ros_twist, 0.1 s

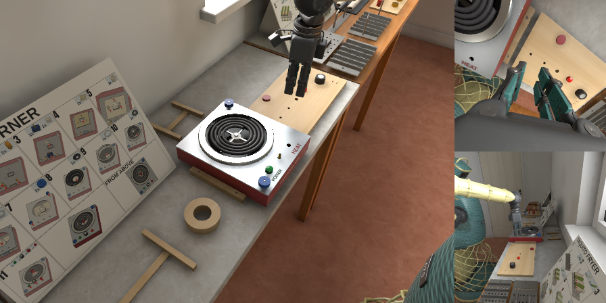R 604 -309 130, 0 1 -100, 25 -97 -1, 27. Camera 355 396 664, 37 -57 -74, -83 -56 1

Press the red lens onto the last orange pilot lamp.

twist: {linear: {x: 0.054, y: -0.222, z: -0.010}, angular: {x: 0.00, y: 0.00, z: 0.00}}
gripper: {position: 0.027}
